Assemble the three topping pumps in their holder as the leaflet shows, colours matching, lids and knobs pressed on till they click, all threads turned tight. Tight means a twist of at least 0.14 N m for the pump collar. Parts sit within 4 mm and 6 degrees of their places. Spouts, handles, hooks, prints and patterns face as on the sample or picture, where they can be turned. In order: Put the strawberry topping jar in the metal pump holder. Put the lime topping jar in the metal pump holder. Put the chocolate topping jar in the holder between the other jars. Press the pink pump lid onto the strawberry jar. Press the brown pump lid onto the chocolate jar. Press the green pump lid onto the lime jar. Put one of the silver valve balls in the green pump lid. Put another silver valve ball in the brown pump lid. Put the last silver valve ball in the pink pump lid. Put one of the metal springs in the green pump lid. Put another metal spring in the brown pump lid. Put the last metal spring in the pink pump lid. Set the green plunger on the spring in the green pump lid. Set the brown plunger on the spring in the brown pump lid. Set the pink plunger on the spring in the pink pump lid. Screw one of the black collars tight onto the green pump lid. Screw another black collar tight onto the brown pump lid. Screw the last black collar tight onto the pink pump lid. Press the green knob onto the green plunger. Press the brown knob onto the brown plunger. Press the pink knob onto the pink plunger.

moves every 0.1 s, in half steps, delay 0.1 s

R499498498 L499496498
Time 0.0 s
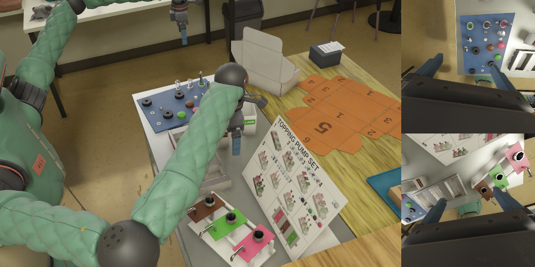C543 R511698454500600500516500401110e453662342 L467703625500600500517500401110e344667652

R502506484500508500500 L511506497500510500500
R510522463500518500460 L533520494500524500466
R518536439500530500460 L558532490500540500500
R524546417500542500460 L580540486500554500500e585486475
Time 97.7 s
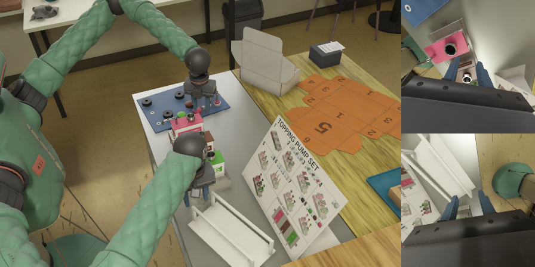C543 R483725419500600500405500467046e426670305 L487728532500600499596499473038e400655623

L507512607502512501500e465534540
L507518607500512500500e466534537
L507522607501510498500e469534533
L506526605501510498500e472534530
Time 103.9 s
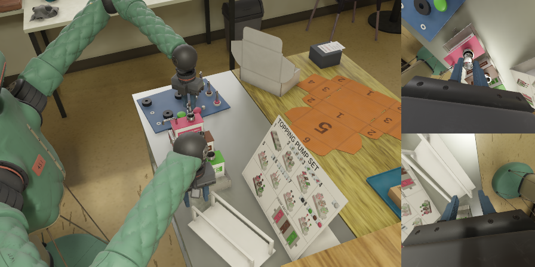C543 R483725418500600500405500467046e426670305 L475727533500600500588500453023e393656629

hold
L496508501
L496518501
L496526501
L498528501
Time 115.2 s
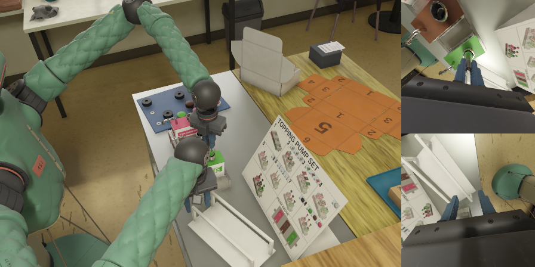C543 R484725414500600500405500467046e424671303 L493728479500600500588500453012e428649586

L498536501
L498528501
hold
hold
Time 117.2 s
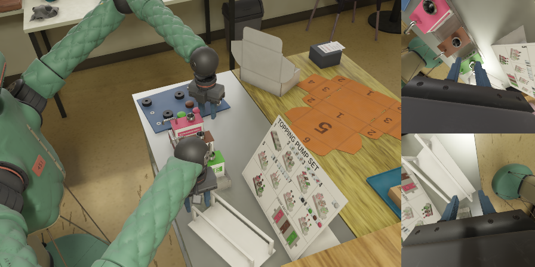C543 R484725414500600500406500467046e424671303 L493711502501600500588499453032e416644600

L497502613e461528562
L498506613e460530560
L496510613e461532556
L497516609e462532552
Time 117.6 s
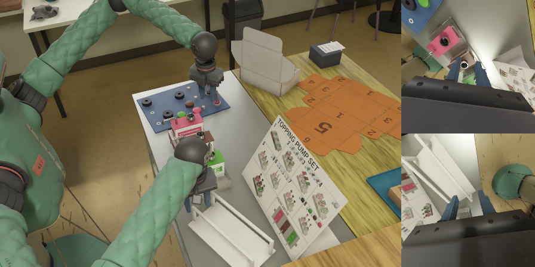C543 R484725414500600500405500467046e424671303 L493712525501600500588499453032e405648615

L496518611e462534550
L497522609e463536546
L497524609e464536542
L498528609e467536539
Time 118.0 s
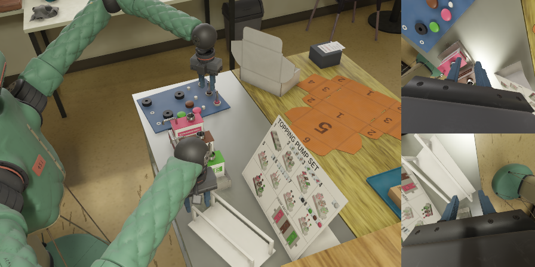C543 R484725414500600500405500467046e424671303 L493716549500600500588499453032e394655627

L498530609e467540539
L497532607e468538535
L498534605e472536530
L497536600e475536526
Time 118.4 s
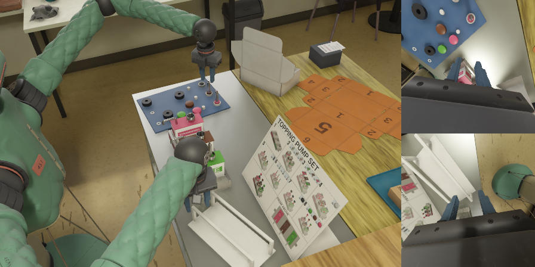C543 R484725414500600500405500467046e424671303 L493723569500600500588500453032e384662636

L497540600e477534523
L498544603500500500500e478534521
L497548598e483534518
L496554594e485536517
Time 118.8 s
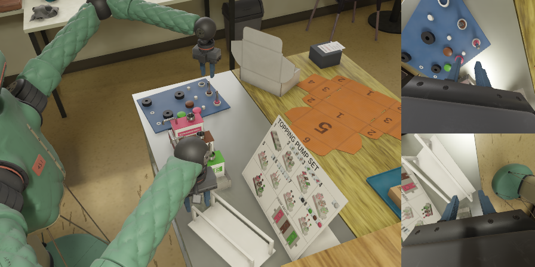C543 R484725414500600500405500467046e424671303 L493733594500600499588500453032e376669643

L497556584e493534513
L499554560e500528506
L498542532
L499522512
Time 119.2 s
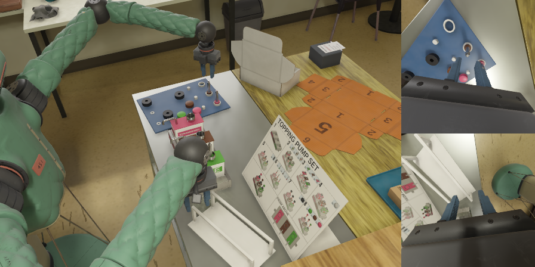C543 R484725414500600500405500467046e424671303 L492744609500600499588500453032e371676647

hold
hold
hold
hold
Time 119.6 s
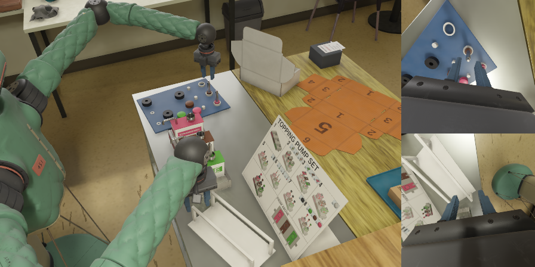C543 R484725414500600500406500467046e424671303 L492747610500600500588500453032e371677647

hold
L499496498
L499494496
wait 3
L499514498
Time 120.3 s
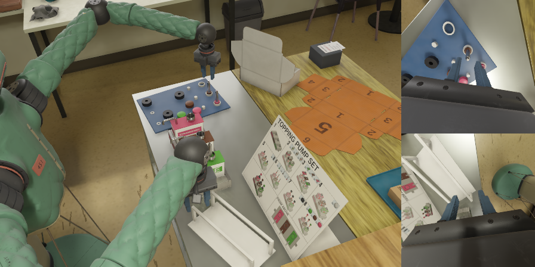C543 R484725414500600500405500467046e424671303 L492747610500600500588500453032e371677647

L497530497
L497542497
L498546499
L498542499e522512493
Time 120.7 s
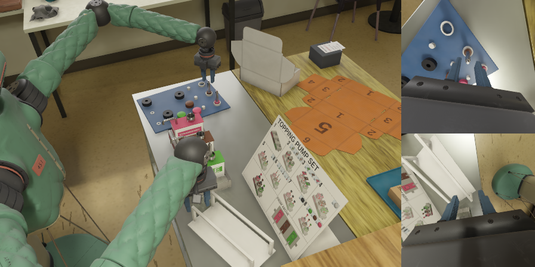C543 R484725414500600500405500467046e424671303 L492751610500600500588500453032e372679647

L498526499
L497512497
hold
hold
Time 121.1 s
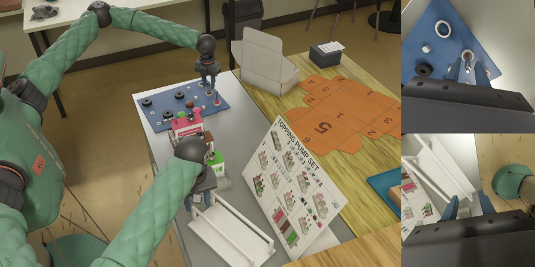C543 R484725414500600500406500467046e424671303 L492760610500600500588500453032e373681647

L498496499500500500476
hold
hold
hold
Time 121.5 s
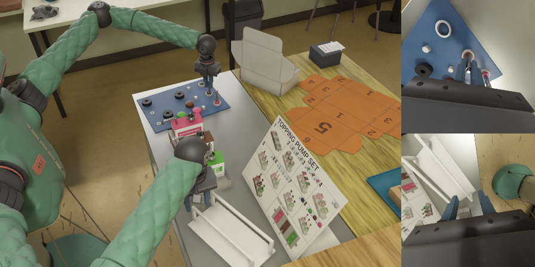C543 R484725414500600500405500467046e424671303 L492760610500600500588500453012e373681647

hold
L498496499500500500496
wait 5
L499472496
L499444487
L496422468
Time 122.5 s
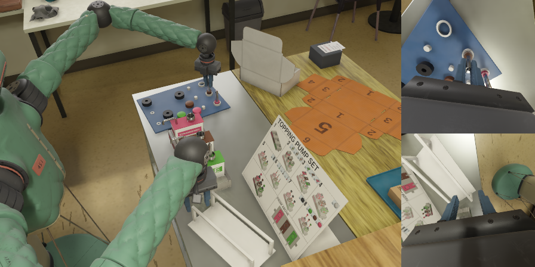C543 R484725414500600500405500467046e424671303 L492756609500600500588500453012e373681647

L493414449e519466484
L493414430e526462480
L494424420e531464477
L492436413e538470475
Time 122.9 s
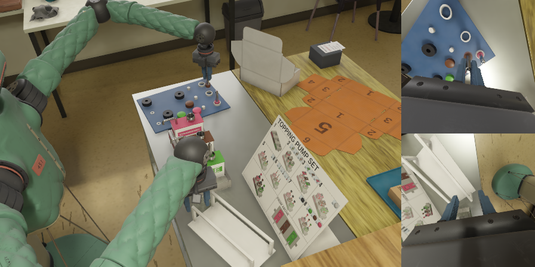C543 R484725414500600500405500467046e424671303 L492742600500600500588499453012e373674646

L491442409e538468473
L490448404e541470471
L490450402e543470468
L490456402e546468465
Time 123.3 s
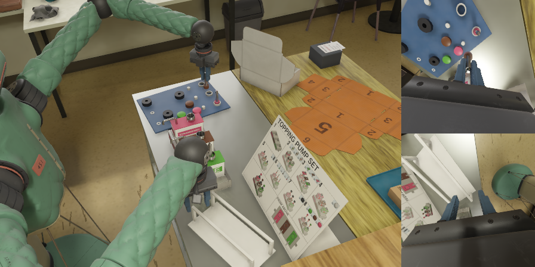C543 R484725414500600500406500467046e424671303 L490728578500600500588500453012e378667641

L491458399
L491464399
L489470398e552474458
L489472398e553472454
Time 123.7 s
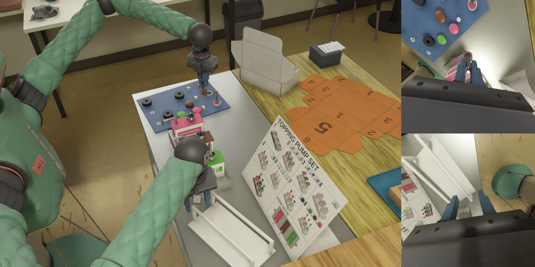C543 R484725414500600500405500467046e424671303 L488721556500600500588500453012e386660634

L489474398e554472450
L490478396e557476447
L490484396e558478445
L490492396e558482443
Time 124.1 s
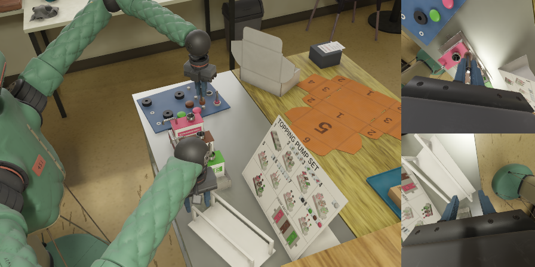C543 R484725414500600500405500467046e424671303 L487716534500600500588500453012e396653625

L489498398e559486441
L490514402e561494441
L490528413e558502445
L493538440e547512461
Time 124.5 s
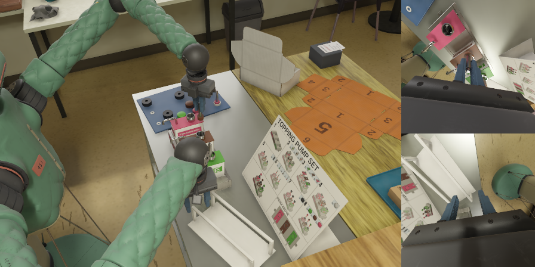C543 R484725414500600500405500467046e424671303 L485718512500600500588500453012e406648613

L495538472e532520479
L496522491e520516489
L496506501
hold
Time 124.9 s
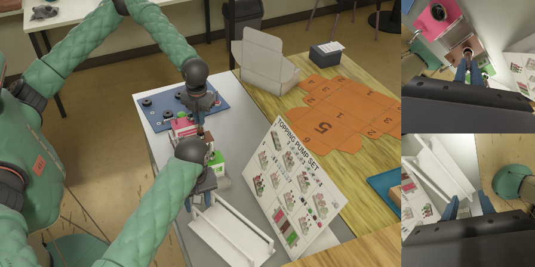C543 R484725414500600500406500467046e424671303 L485725506500600500588500453012e412650608

hold
hold
hold
L499498504
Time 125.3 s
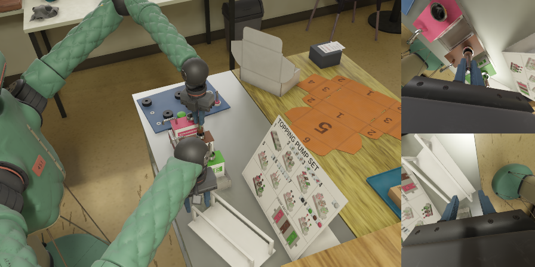C543 R484725414500600500405500467046e424671303 L485724506500600500588500453012e412650608

L498498506
hold
hold
hold
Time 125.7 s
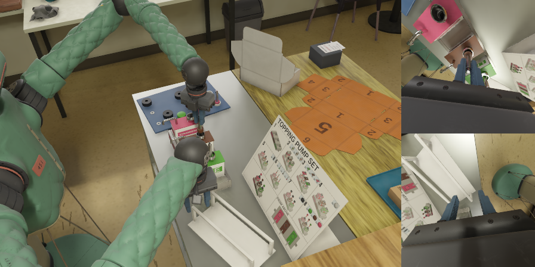C543 R484725414500600500405500467046e424671303 L485725506500600500588500453012e412650609

L496508501
L496520501
L498528501
L498528501
L498530501
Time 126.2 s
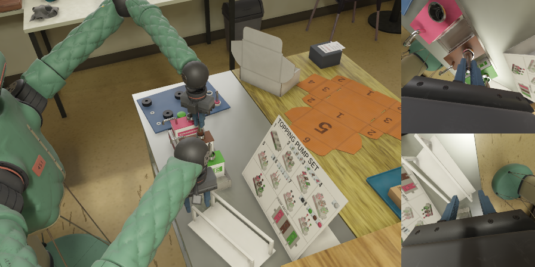C543 R484725414500600500405500467046e424671303 L484728506500600500588500453012e413652609

L497534503
L497526503
hold
hold
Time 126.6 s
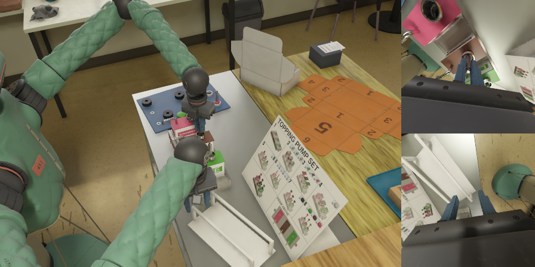C543 R484725414500600500405500467046e424671303 L485734506500600499588499453012e414655609

hold
hold
L498502501500500500514
hold
hold
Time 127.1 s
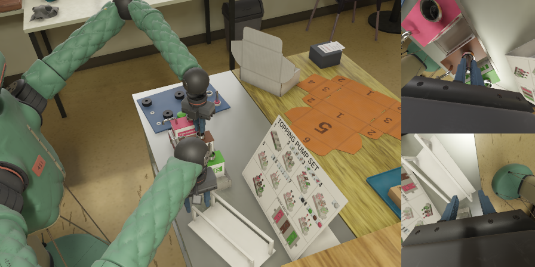C543 R484725414500600500405500467046e424671303 L485734506500600499588500453012e414655609

hold
hold
hold
L496482501e504492491
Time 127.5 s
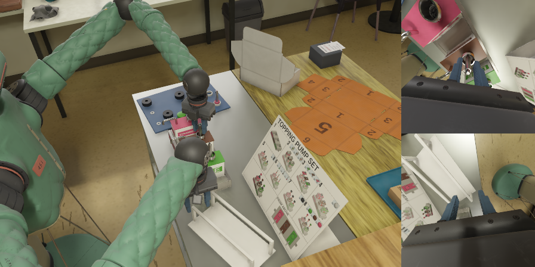C543 R484725414500600500406500467046e424671303 L485735506500600499588500453026e414655609

L497458503
L499434512
L503416530
L509416554500500500506e473484518
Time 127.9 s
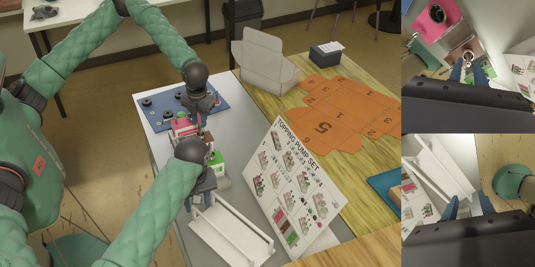C543 R484725414500600500406500467046e424671303 L485725508500600500588500453026e412651609

L513438576e468494527
L517458593e468508535
L517480602e469520539
L518496606e471526540
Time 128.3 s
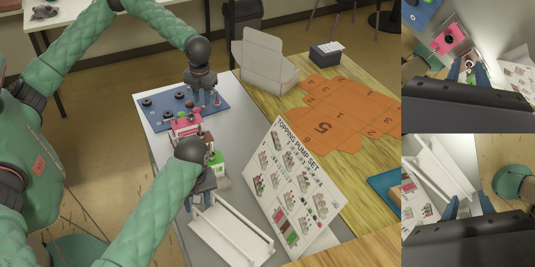C543 R484725414500600500406500467046e424671303 L488714521500600499588500453032e403649616

L518508606e474530537
L518516604e476532535
L518522600e482534530
L518528600e484536529
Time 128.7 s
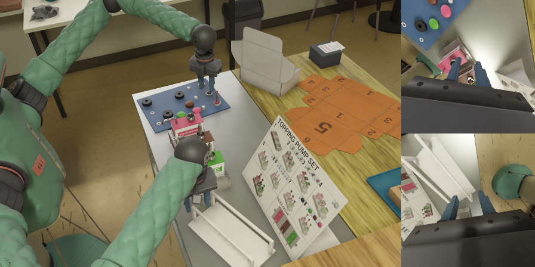C543 R484725414500600500405500467046e424671303 L493716546500600499588500453032e395654626

L516536599e485538527
L517540595e488534522
L517544595
L516548591
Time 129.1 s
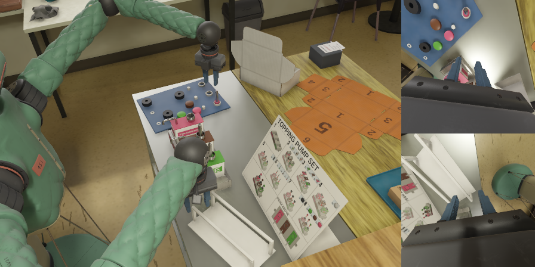C543 R484725414500600500405500467046e424671303 L497724567500600499588500453032e389661633

L514554588
L516558583e501536511
L514568574e506536508
L509562552502500499500e509530504
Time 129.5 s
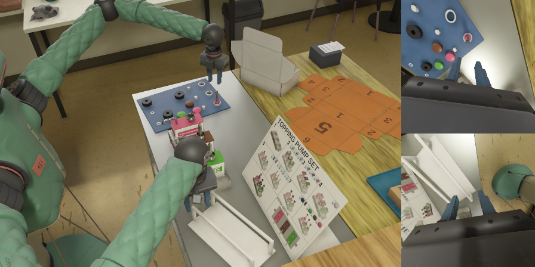C543 R484725414500600500405500467046e424671303 L500737585500600499588500453032e385669638

L503556530e515526500
L499534510
L497514503
hold
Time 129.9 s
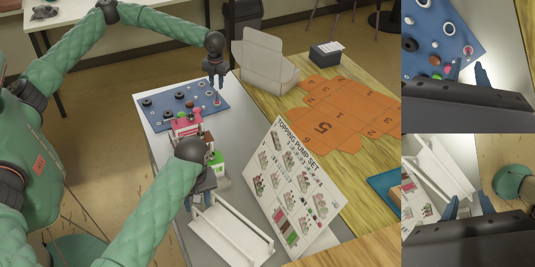C543 R484725414500600500405500467046e424671303 L501747591500600500588500453032e385674640

hold
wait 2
L499496498
L499496496
hold
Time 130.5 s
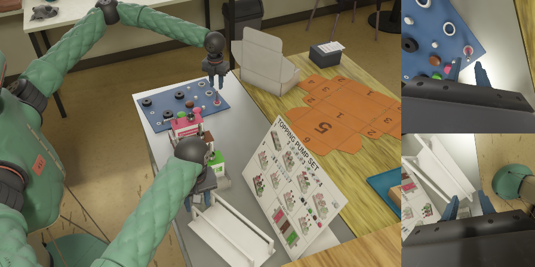C543 R484725414500600500405500467046e424671303 L501747591500600500588500453032e385674640

hold
hold
L498524499
L498552499
L498560499
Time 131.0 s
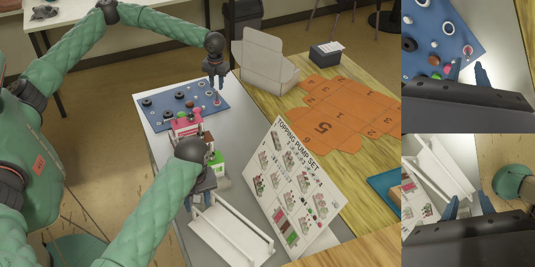C543 R484725414500600500406500467046e424671303 L501749591500600500588500453032e385675640

L498548499e520518493
L498524499
L496506499
hold
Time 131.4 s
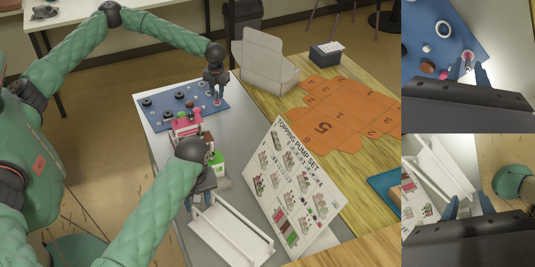C543 R484725414500600500406500467046e424671303 L501760591500600500588500453032e387678640

L498496499500500500476
hold
hold
hold
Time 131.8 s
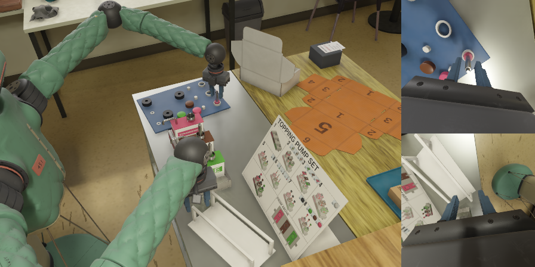C543 R484725414500600500405500467046e424671303 L501760591500600500588500453023e387678640

hold
hold
L498496499500500500496
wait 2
L497474497
L494446492
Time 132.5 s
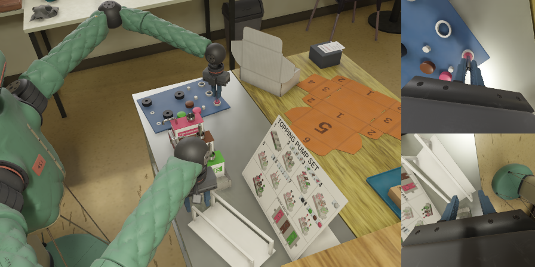C543 R484725414500600500406500467046e424671303 L501760591500600500588500453011e387678640

L488422476e504474491
L480412460e503466488
L473412445e505466487
L469418436e508466486
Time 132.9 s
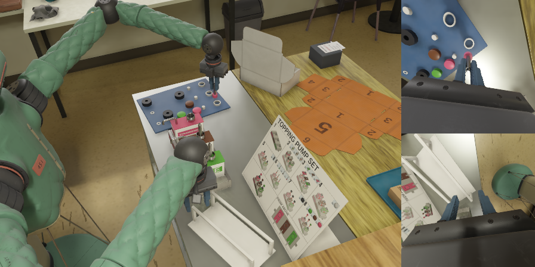C543 R484725414500600500405500467046e424671303 L498744585500600500588500453011e385673639

L465426429
L463434426
L462438422
L461440418e518468478
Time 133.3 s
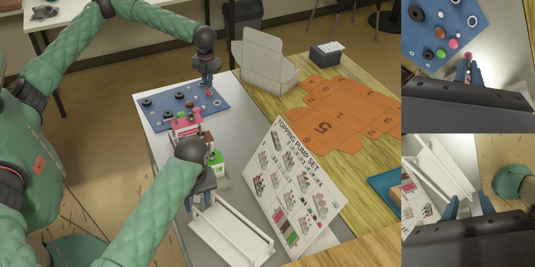C543 R484725414500600500405500467046e424671303 L491729570500600500588500453011e384666638

L458448417e521466474
L458456415e523470475
L457466412e528474472
L455474410e530476471
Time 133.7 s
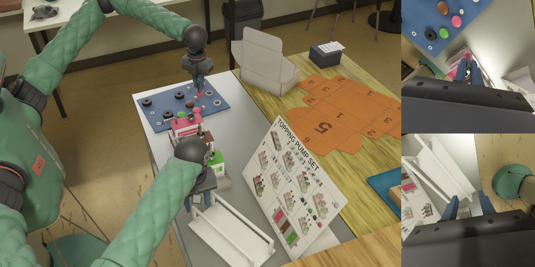C543 R484725414500600500405500467046e424671303 L483719551500600501588500453011e386658634

L458496417e532484471
L464520431
L477536455
L487538478
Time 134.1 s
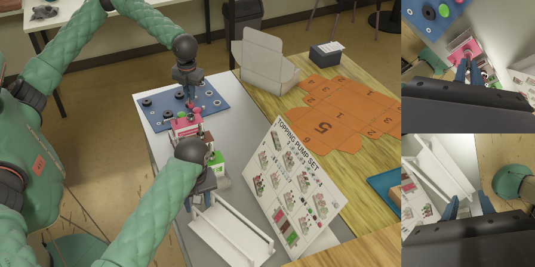C543 R484725414500600500405500467046e424671303 L476719536500600501588500453011e390654629

L493524496
L498506501
hold
hold
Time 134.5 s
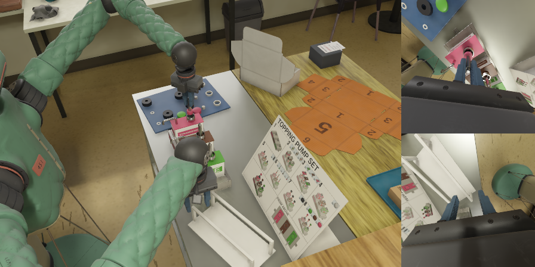C543 R484725414500600500406500467046e424671303 L475725533500600500588500453011e392656629

hold
hold
L497498503
hold
R498496501 L497498503
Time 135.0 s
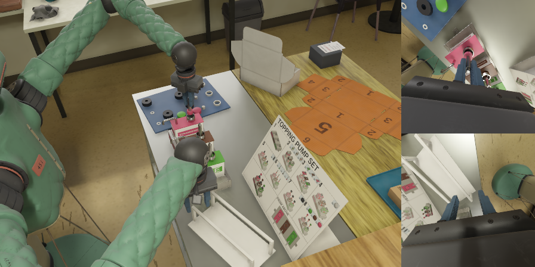C543 R484725414500600500405500467046e424671303 L475725533500600500588500453011e392656629

hold
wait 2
L498508501
L498518501
L498526501
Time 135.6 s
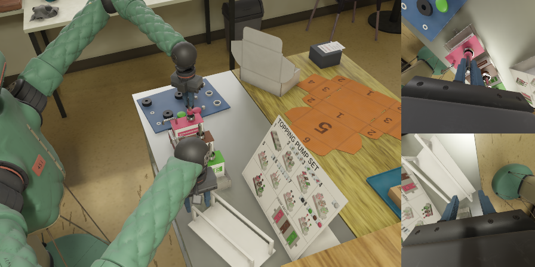C543 R484725414500600500405500467046e424671303 L475725533500600500588500453011e392656629

L498528501e514512495
L497530503e514512495
L497534503e516516496
L497528503
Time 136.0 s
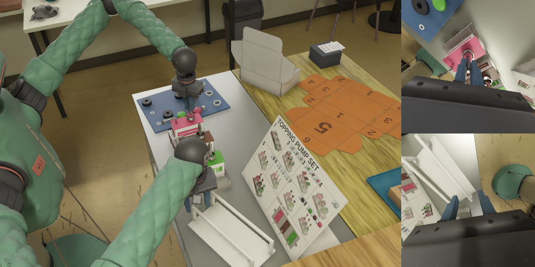C543 R484725414500600500405500467046e424671303 L475731533500600500588500453011e393658629

hold
hold
hold
L497520503
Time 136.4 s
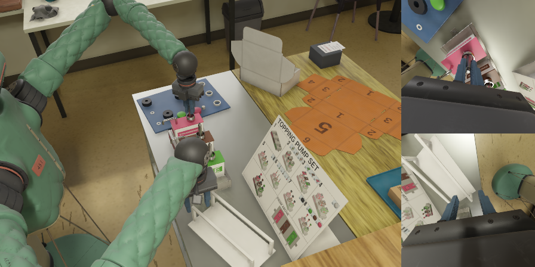C543 R484725414500600500406500467046e424671303 L475734533500600500588500453011e394659629

L497530503
L497530503
hold
hold
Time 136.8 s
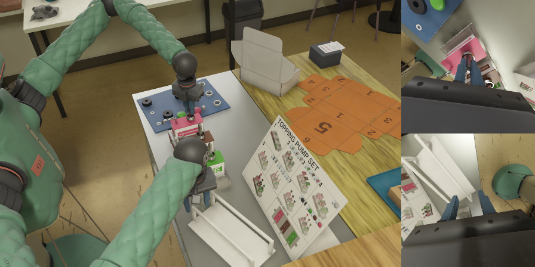C543 R484725414500600500406500467046e424671303 L475734533500600500588500453011e394660629

L497514503
L497502503500500500514
L497500503
L495498503
